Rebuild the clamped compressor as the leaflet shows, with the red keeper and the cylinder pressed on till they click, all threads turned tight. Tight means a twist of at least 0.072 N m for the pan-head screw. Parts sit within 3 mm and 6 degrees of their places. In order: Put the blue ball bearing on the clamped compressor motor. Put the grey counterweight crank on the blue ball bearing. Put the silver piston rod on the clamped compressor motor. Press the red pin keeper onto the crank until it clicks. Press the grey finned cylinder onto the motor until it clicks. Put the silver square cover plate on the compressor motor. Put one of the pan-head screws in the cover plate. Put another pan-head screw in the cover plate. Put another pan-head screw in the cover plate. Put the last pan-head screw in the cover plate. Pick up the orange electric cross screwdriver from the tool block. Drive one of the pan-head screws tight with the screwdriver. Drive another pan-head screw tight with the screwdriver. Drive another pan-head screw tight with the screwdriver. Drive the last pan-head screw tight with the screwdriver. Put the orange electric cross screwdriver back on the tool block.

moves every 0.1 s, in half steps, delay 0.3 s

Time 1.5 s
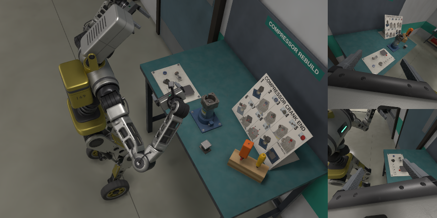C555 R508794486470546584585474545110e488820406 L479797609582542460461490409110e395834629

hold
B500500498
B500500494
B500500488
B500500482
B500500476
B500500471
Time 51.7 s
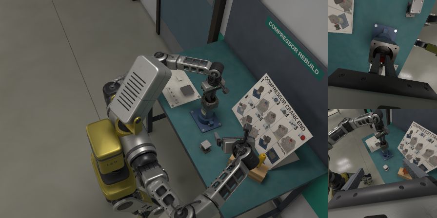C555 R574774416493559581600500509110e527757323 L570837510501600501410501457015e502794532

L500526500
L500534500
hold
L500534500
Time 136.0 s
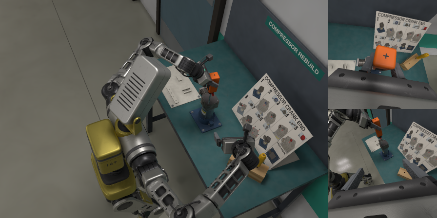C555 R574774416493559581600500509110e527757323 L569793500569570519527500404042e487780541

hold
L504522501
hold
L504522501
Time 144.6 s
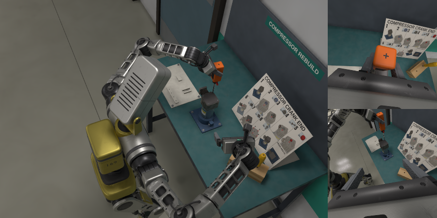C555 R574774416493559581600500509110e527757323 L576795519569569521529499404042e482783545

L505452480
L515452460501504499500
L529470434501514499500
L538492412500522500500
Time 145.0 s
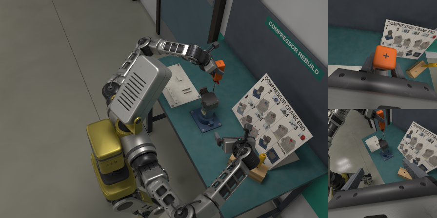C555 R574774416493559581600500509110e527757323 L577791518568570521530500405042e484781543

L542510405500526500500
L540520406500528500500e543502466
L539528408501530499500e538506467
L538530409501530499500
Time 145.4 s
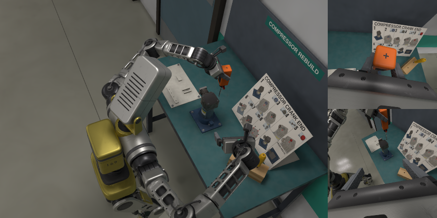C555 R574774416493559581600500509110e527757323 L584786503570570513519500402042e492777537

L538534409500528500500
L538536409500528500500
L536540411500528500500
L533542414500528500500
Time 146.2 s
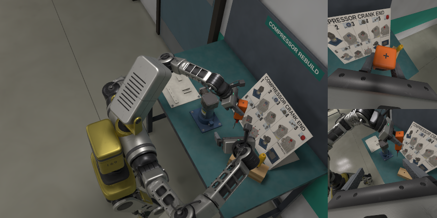C555 R574774416493559581600500509110e527757323 L601802463569571483475501403042e511784519

L528552425500522500500
L526552434500518500500
L519544453
L510536474
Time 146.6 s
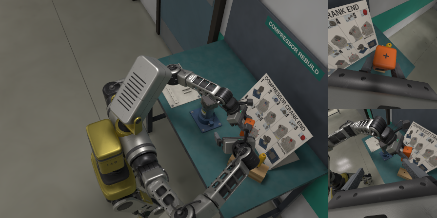C555 R575774416493559581600500509110e527757323 L608813444564570469455501411042e518790507

L504518490500500500500
L501504499
hold
hold
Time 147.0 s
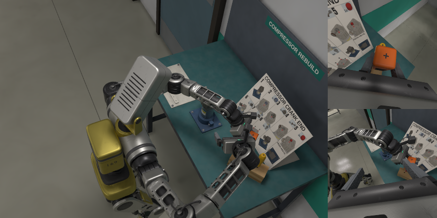C555 R574774416493559581600500509110e527757323 L612823435562571465449501414042e521795498

L499508501
L499520501
L499526501
L500528500
L500538500
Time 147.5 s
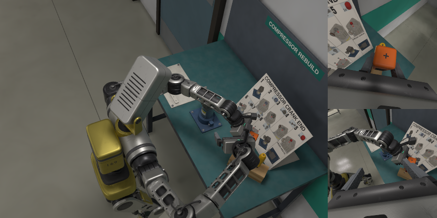C555 R574774416493559581600500509110e527757323 L612824435561571465449501414042e521796497

L499548501
L499552501
L500544500
L500534500
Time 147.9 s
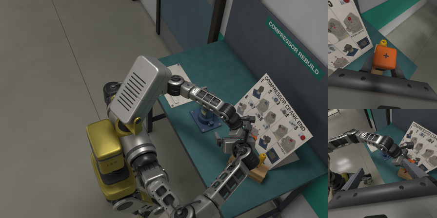C555 R574774416493559581600500509110e527757323 L612829435562570465449501414042e521800498

L500522500
hold
L497500500
hold
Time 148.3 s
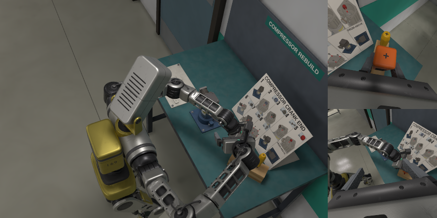C555 R574774416493559581600500509110e527757323 L612841435561571465449501414042e521805498

hold
L500500500500500500524
hold
hold
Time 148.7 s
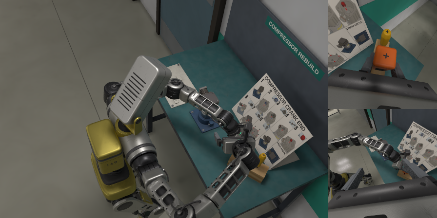C555 R574774416493559581600500509110e527757323 L612842435562570465449501414042e520806498

hold
L499500501
L488488508
L476472514
L470460518
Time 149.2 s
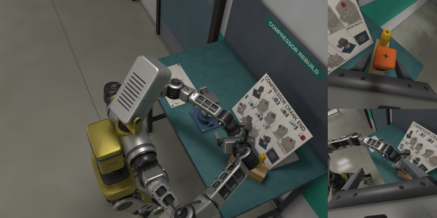C555 R574774416493559581600500509110e527757323 L612842435562570465449501414066e520806498

L467452521
L467442521
L468436520
L474448514
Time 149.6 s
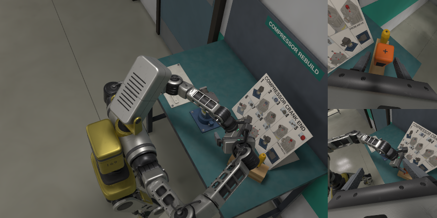C555 R574774416493559581600500509110e527757323 L609838437562570465449501414066e519803504

L482462511
L490480505
hold
hold
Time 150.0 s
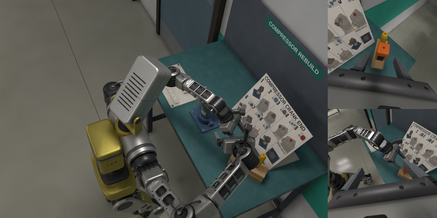C555 R574774416493559581600500509110e527757323 L601824442562570465449501414066e516797511

hold
hold
hold
hold
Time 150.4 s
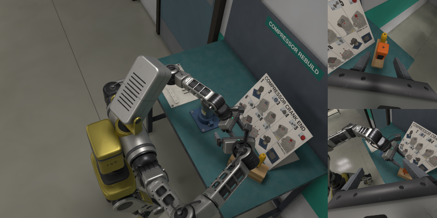C555 R574774416493559581600500509110e527757323 L600822443562570465449501414066e516796512

hold
hold
hold
hold
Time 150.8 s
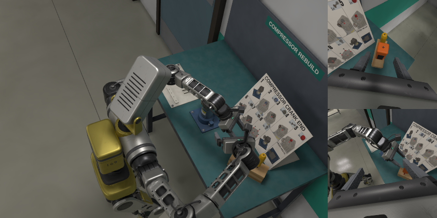C555 R574774416493559581600500509110e527757323 L600822443562570465449501414066e516796512

hold
hold
hold
hold
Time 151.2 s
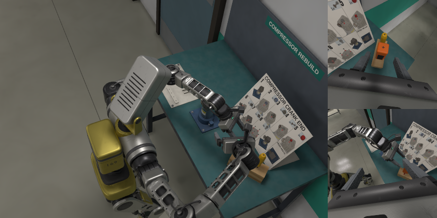C555 R574774416493559581600500509110e527757323 L600822443562570465449501414066e516796512

done
